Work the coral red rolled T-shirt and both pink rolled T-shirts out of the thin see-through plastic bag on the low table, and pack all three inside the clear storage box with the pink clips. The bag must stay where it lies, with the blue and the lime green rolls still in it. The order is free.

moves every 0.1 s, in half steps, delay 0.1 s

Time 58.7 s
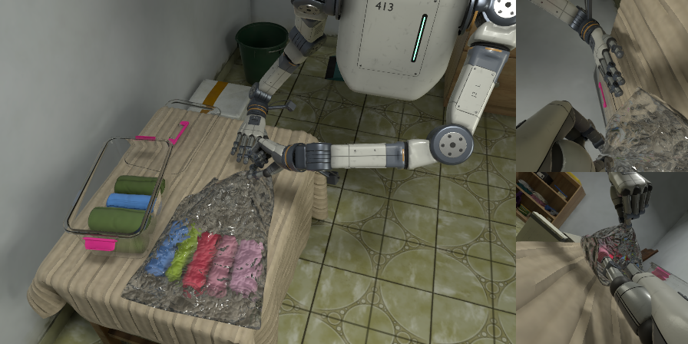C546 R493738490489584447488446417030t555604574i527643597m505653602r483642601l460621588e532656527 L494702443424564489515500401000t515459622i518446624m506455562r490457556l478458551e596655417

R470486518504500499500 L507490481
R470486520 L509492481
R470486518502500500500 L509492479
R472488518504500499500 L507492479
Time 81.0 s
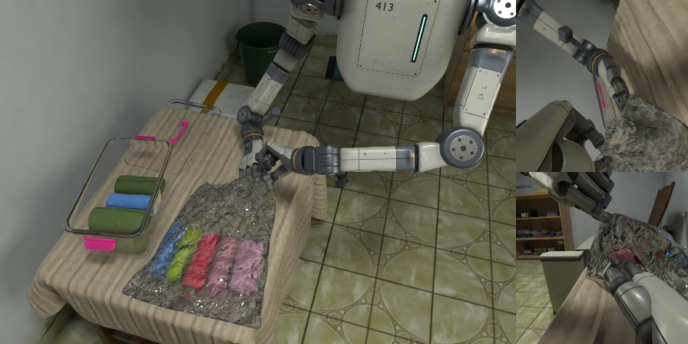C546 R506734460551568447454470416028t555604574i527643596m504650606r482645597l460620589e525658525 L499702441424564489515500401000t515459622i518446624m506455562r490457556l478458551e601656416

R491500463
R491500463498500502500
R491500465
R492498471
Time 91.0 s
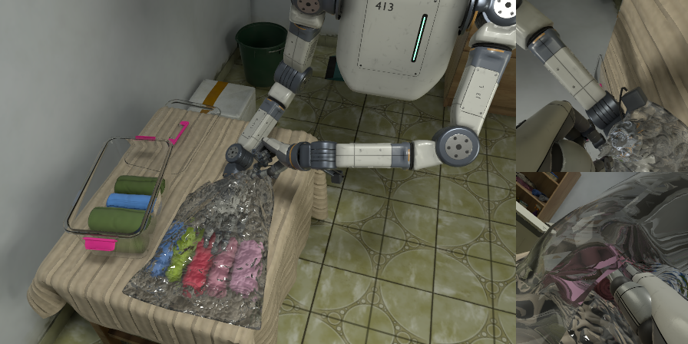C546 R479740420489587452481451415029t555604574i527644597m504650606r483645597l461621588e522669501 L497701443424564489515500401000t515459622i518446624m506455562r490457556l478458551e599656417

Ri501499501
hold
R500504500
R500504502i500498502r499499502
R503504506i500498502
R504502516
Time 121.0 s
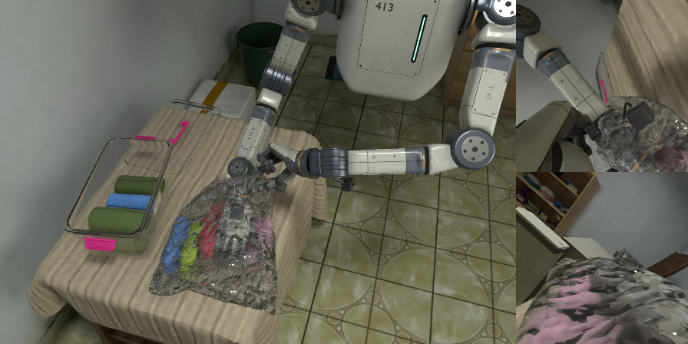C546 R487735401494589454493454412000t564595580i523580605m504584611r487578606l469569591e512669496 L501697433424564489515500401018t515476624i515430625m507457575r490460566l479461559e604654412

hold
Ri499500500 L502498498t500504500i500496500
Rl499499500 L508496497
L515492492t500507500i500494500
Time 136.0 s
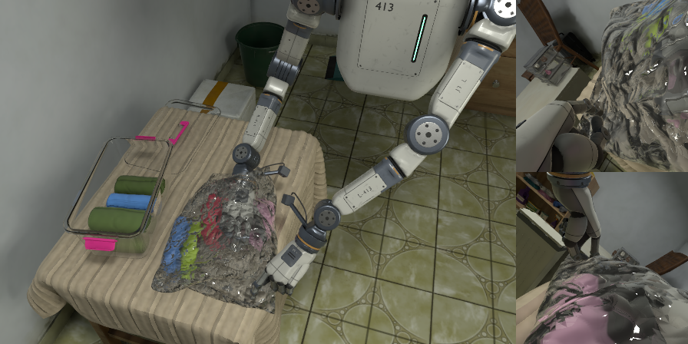C546 R489735415494588454492453412000t565596580i523580605m504584611r487578606l468569591e517667507 L510736383491599493576512564000t533422594i529389620m505460564r490462558l478462555e585653422

R503500524 Li500502501
R502500518
R502502514 Li500501502
hold
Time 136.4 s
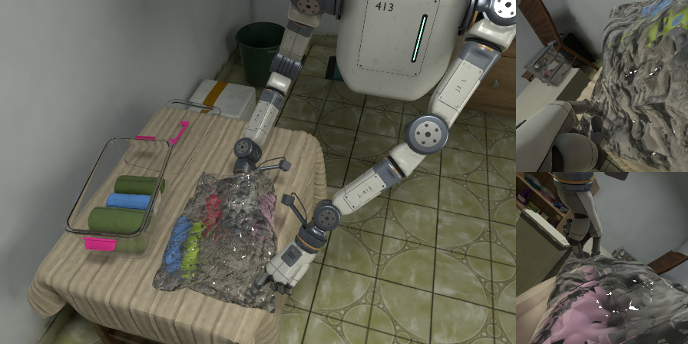C546 R490735420494588454492453412000t565596579i523580605m504584611r487578606l468569591e519666511 L510736383490599493576512564000t533422594i529390621m505460564r490462558l478462555e585653422

R500500502
Ri501500500
Li501499499
L504506501
Li501500499
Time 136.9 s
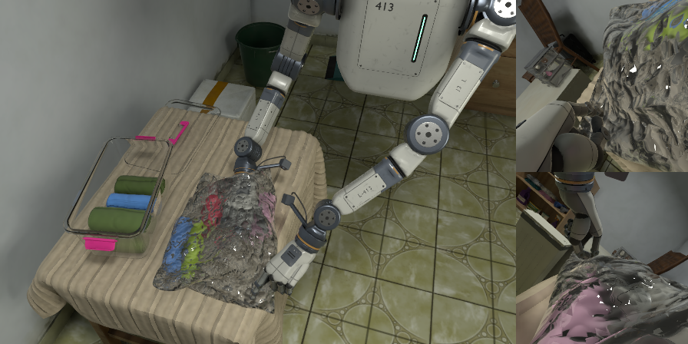C546 R490735420494588454492453412000t565596579i524580605m504584611r487578606l468568591e519666511 L509736383490599492576513564000t533422594i529390622m505460564r490462558l478462555e585653422

L504504501i501501500
Rl501500500
L504506501
Ri499499500 Li500502501
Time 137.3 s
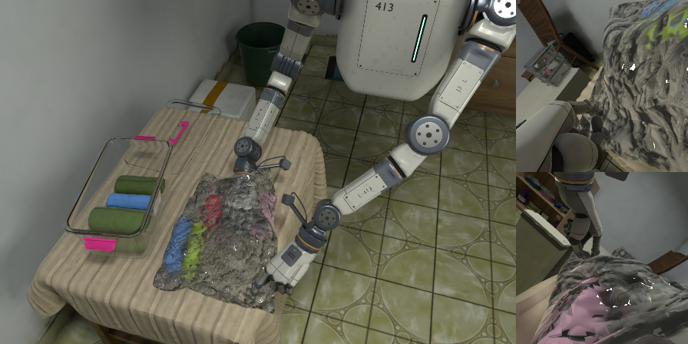C546 R490735420494588454492453412000t565596579i524581605m504584611r487578606l469569591e519666511 L510736384491599493576512564000t533422594i529389621m505460564r490462558l478462555e586653422

Li500503501
Rl499499501 L502506502
hold
hold
Li500503501
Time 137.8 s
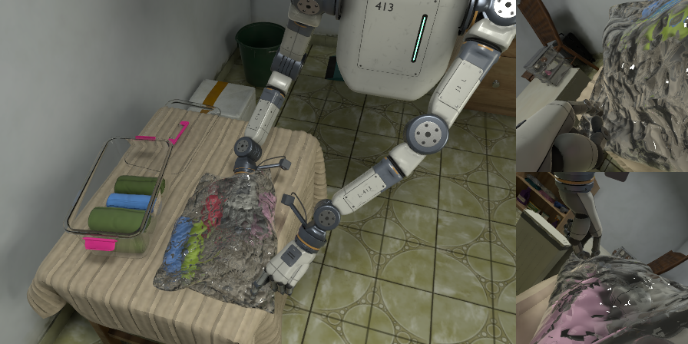C546 R490735420494588454492453412000t565596579i523580605m504584611r487578606l468568592e519666511 L510736384490599493576512564000t533422594i529389621m505460564r490462558l478462555e585653422

Rl500500499
hold
hold
Ri501500500
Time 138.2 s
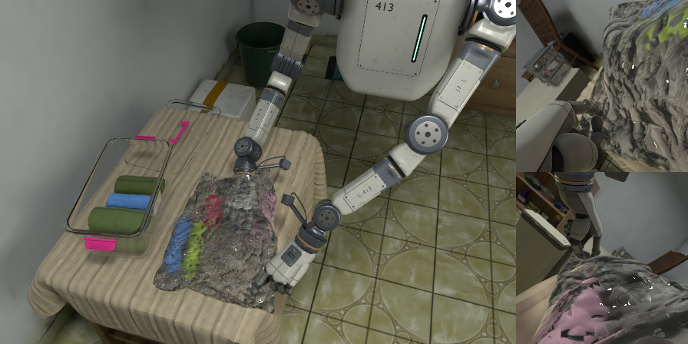C546 R490735420494588454492453412000t565596579i523580605m504584611r487578606l468568591e519666511 L510736383490599493576512564000t533422594i529389621m505460564r490462558l478462555e585653422

Li500504502
hold
hold
L504508501
hold
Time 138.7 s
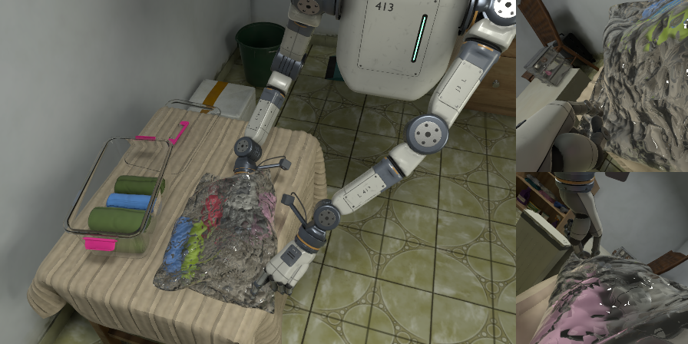C546 R490735420494588454492453412000t565596579i524581605m504584611r487578606l468569591e519666511 L509736383490599492576512564000t533422594i529390621m505460564r490462558l478462555e585653422

hold
Ri499499499 L506506503
hold
hold
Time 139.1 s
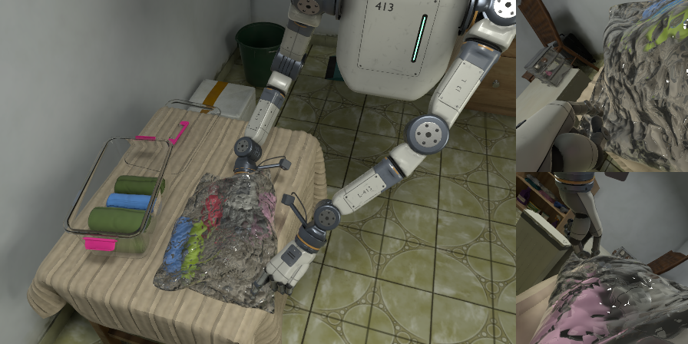C546 R490735420494588454492453412000t565596579i523580605m504584611r487578606l468569591e519666511 L510736384490599492576512564000t533422594i529390621m505460564r490462558l478462555e585653422

hold
hold
L504508501
hold
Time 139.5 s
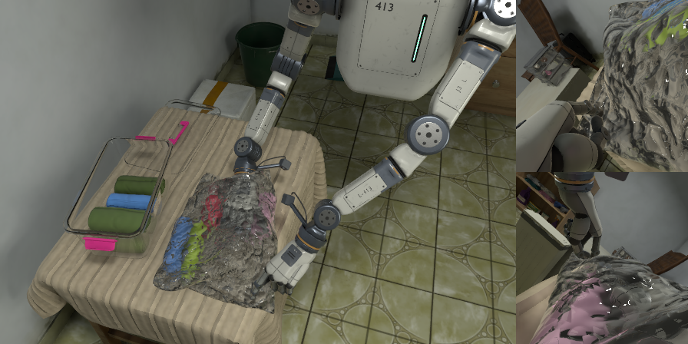C546 R490735420494588454492453412000t565596579i523580604m504584611r487578606l468569591e519666511 L510736384490599493576512564000t533422594i529390621m505460564r490462558l478462555e585653422

R500500502i500500501 L504506501i500505502
R501500508
R502502516
R503502524i501499500
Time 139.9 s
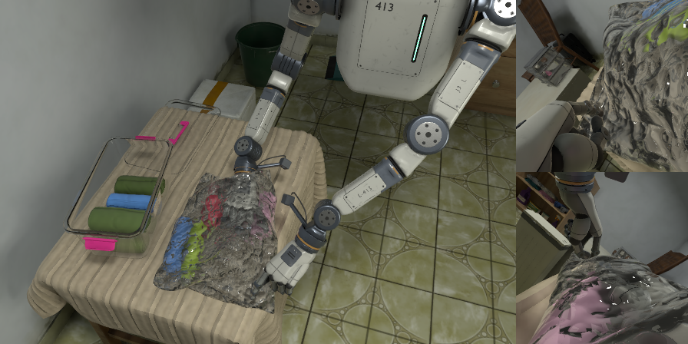C546 R490735422494588454492453412000t565596579i523581605m504584611r487578606l468569591e519666511 L509736384490599492576512564000t533422594i529390622m505460564r490462558l478462555e585653422

R504500530
R503500534l501500499
R503502534
R505502534i500499499 Li500504501
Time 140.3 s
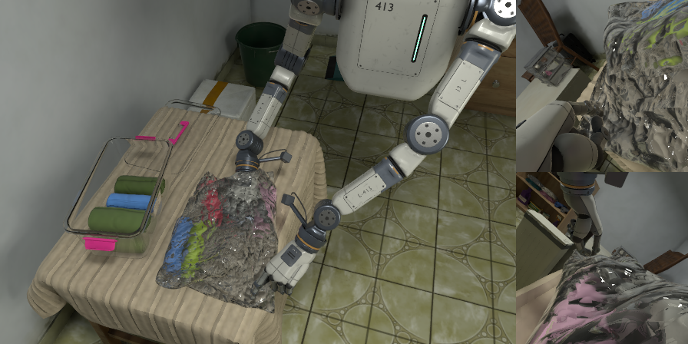C546 R491735429494588454492453412000t565596579i524581605m504584611r487578606l469569590e522664516 L509736383490599492576512564000t533422594i529390622m505460564r490462558l478462555e585653422

R505500534l500499500
R505500534
R503502534i499499500l499499500e520494511
R504502532l499499500
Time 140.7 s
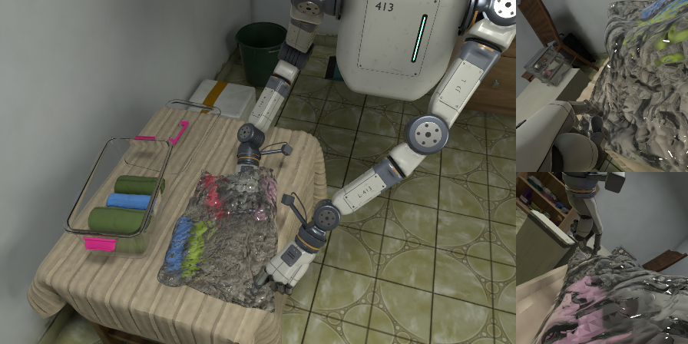C546 R492735435494588454492453412000t565596579i524580605m504584611r487578606l469569591e524662519 L510736384490599493576512564000t533422594i529390621m505460564r490462558l478462555e585653422

R502502528
R502500518
R501500510
hold
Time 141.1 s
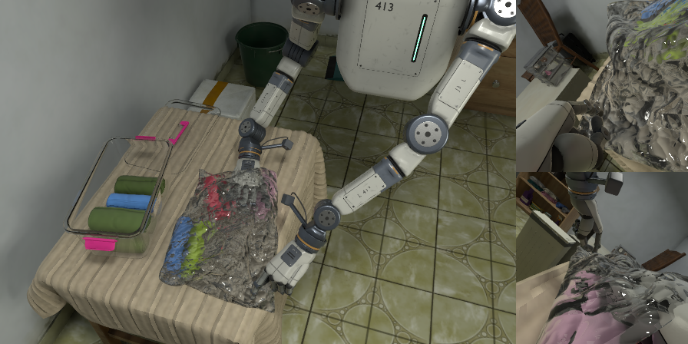C546 R492735440494588454492453412000t565596579i523580605m504584611r487578606l468568591e528661521 L510736384490599493576512564000t533422594i529390621m505460564r490462558l478462555e585653422

hold
Rl500500501 Li501505502
hold
Ri501500500
Li500505502
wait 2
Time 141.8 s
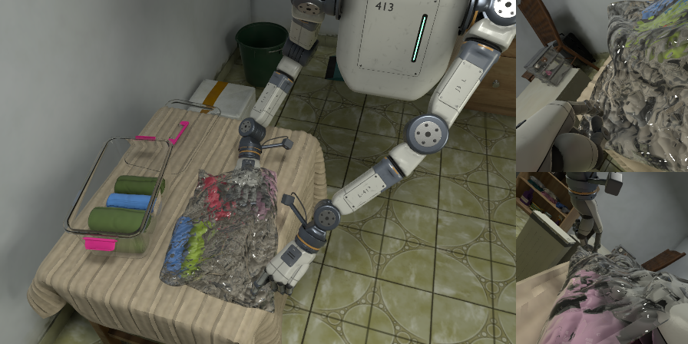C546 R492735440494588454492453412000t565596579i524581605m504584611r487578606l468569592e527661521 L510736383490599492576512564000t533422594i529390621m505460564r490462558l478462555e585653422

Rl501500499 L505508503
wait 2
Ri499499499
R500500502
R501500506l499499500
R504500512
R505500522
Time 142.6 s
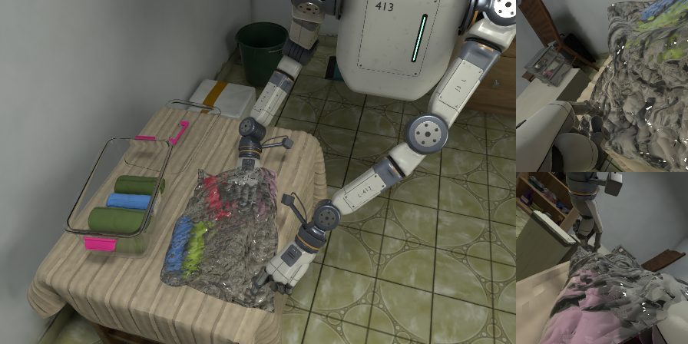C546 R492735441494588454492453412000t565596579i523580604m504584611r487578606l468568591e528661521 L509736383490599492576513564000t533422594i529390621m505460564r490462558l478462555e585653422

R508500531498500500500
R509500537i500500501
R509502539
R510502541
